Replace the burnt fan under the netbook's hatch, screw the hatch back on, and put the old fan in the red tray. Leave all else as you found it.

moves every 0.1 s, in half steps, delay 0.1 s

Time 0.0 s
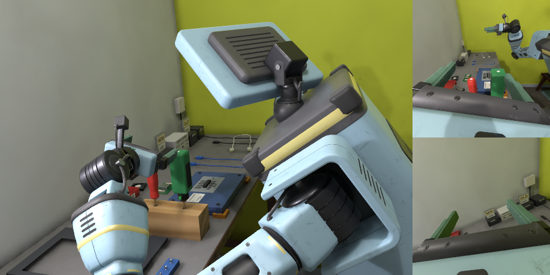C516 R507549596412506547547516586110e595609591 L460564476528506596592528472110e468609367

hold
R500496500 L500496500
R502484499e513480500 L502484499e501490504
R502472499e521462499 L502470499e504478507
R502460499e521450499 L502460499501500502500e504466507
R503452501e516444503 L500454500e503460508
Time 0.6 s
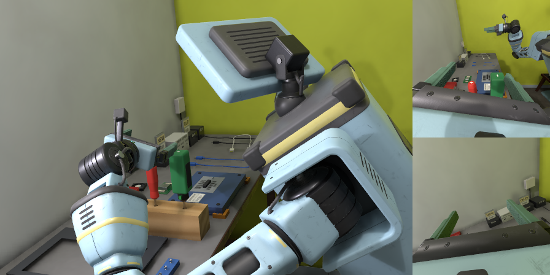C516 R508544596412506547547516587110e597605591 L461559475528506596592528472110e469606368

R502446499501500502500e513438506 L500446500e501456510
R500450500e510444503 L500450500e501458508
R500458500e509450501 L500458500e504460505
R500462500e506454500 L500462500e505462503
R500462500e506458500 L500462500e505462503
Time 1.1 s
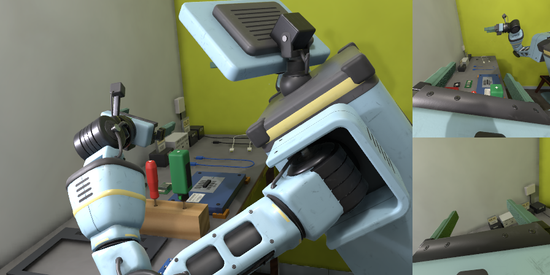C516 R508531596412505547547517587110e600589592 L461546475528506596592529472110e469595370

R500462500e504458501 L500462500e503462503
R500460500e504456501 L500460500e504462505
R500458500e506452500 L500458500e504460505
R500458500e506452500 L500458500e505458503
R500460500e506452500 L500458500e505458503
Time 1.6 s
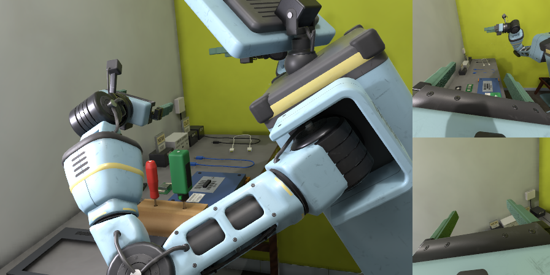C516 R508520596412505547547516587110e602577592 L461535475528506596592529472110e470584371

R500464500e506456500 L498462501e507460502
R498466501e508458497 L498466501e509464501
R498476501499500498500e509466495 L500478500e513470500
R499488503e507480496 L498490501499500498500e511484501
R498500501 L498500501
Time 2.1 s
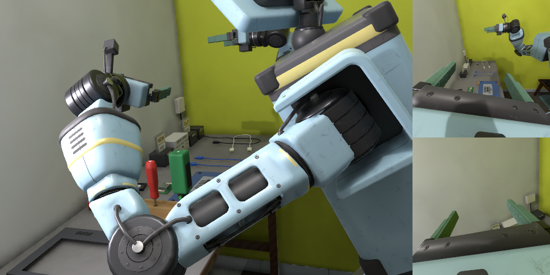C516 R508511596412506547547516587110e604566592 L461526475528506596592529472110e472574371

hold
hold
hold
hold
B500498500
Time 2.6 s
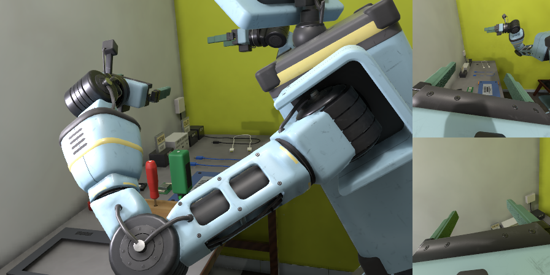C516 R507512596412506547547516587110e604565591 L460527475528506596592528472110e473574371

B500494498
B499487496
B499481494
B498475492
B498470491
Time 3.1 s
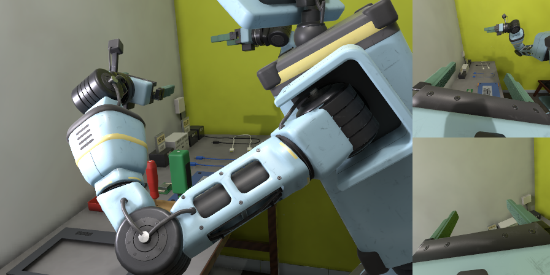C516 R512511603413506548549516586110e607565596 L463526483529506596591528471110e474574377

B498468490
B498466490
B498466489
B498467490
B498470490
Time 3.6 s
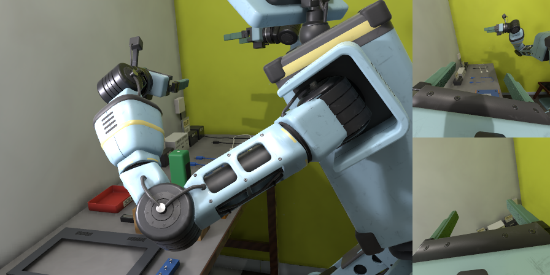C516 R524512622415506552552516584110e619565611 L471526504533506594590528467110e478574397

B498474492
B498479493
B499485495
B500491497
hold
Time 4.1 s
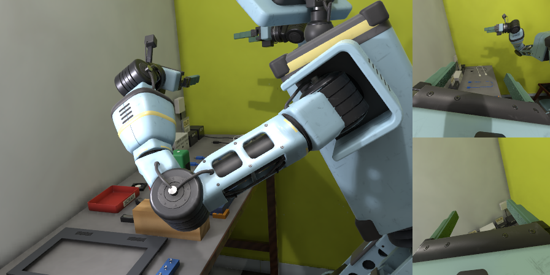C516 R533512635416506554554516583110e629565622 L477526518535506593589528465110e481574413

L497500499
hold
hold
hold
hold
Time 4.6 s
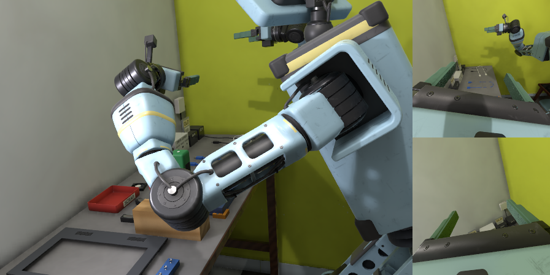C516 R533511635416506554554516583110e629565622 L477526518535506593589528465110e481574414

hold
L498508494492492494500
L496514489484484491496
L497518484479478488500
R496502499500498500500 L496522482476476485500
